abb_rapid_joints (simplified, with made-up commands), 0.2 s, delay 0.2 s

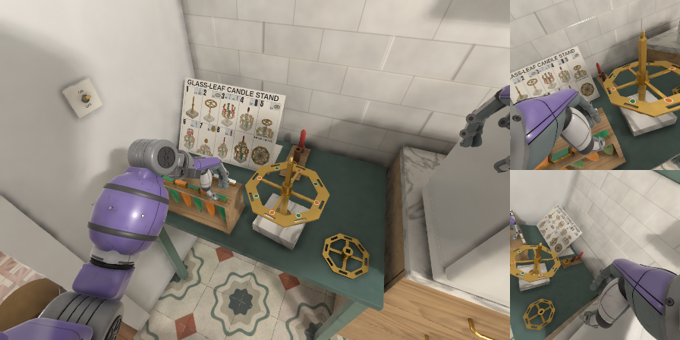R joints 62 68 -19 119 75 -89 23, 439 -300 1172, -1 0 -100, 97 25 -1, 41, tips 15 19 124, 24 75 125, 6 75 125, -10 40 66. L joints 33 15 -3 100 34 -82 -1, 506 167 918, -7 -23 -97, -97 25 1, 27, tips 15 -26 124, 24 -68 126, 6 -68 125, -10 -40 65. Torso joints 504. Base. Camera 123 12 1400, 70 10 -71, 14 -99 0
T_ROB_R: MoveAbsJ [61.9,68.2,-18.6,119.0,75.1,-89.4,22.7], v10, fine, tool0;
T_ROB_R: g_MoveTo 41.1;
T_ROB_R: Set_thumb [14.8,18.6,124.3];
T_ROB_R: Set_index [23.8,74.7,125.3];
T_ROB_R: Set_middle [6.2,74.7,125.3];
T_ROB_R: Set_ring [-10.1,40.4,66.0];
T_ROB_L: MoveAbsJ [33.4,15.4,-3.0,100.4,33.8,-81.7,-0.7], v10, fine, tool0;
T_ROB_L: g_MoveTo 27.0;
T_ROB_L: Set_thumb [14.9,-25.7,124.5];
T_ROB_L: Set_index [23.7,-67.7,125.6];
T_ROB_L: Set_middle [6.1,-67.8,125.3];
T_ROB_L: Set_ring [-10.4,-40.0,65.5];
Set_torso [503.5];
Set_base [0.0,0.0,0.0];

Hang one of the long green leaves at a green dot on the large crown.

T_ROB_R: Set_thumb [15.0,18.2,124.3];
T_ROB_R: Set_middle [6.2,74.6,125.3];
T_ROB_R: Set_ring [-10.1,40.4,66.1];
T_ROB_L: MoveAbsJ [31.8,15.0,-3.3,98.1,33.4,-78.1,-2.3], v50, fine, tool0;
T_ROB_L: g_MoveTo 26.9;
T_ROB_L: Set_thumb [15.1,-25.6,124.5];
T_ROB_L: Set_index [23.9,-67.4,125.7];
T_ROB_L: Set_middle [6.0,-67.4,125.4];
Set_base [0.0,0.3,0.0];
